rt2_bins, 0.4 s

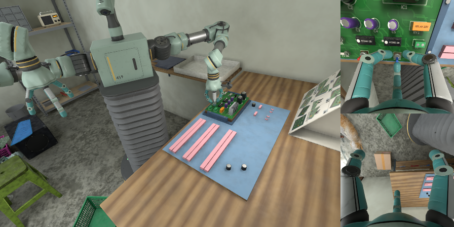R 355 -281 318, 0 0 -100, 0 100 0, 142, tips 0 -82 147, 71 41 147, -71 41 147. L 247 440 63, 4 6 -100, 91 -41 1, 27, tips 0 22 146, 18 -10 146, -18 -11 146. Base. Camera 996 19 624, -79 16 -59, 28 95 -12

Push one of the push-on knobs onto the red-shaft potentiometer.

0 128 128 128 128 128 128 0 128 128 128 128 128 128 128 128 128 145 178 159 124 131 189 204 128 128 128 129 128 129 128 128 128 128 128 128
